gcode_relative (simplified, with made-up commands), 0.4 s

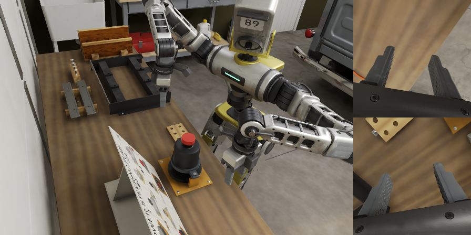R 358 -120 221, 0 0 -100, 66 75 0, 60. L 400 280 182, 0 0 -100, -100 3 0, 50. Base. Camera 913 547 828, -54 -57 -63, -76 65 6

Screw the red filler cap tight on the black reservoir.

M2
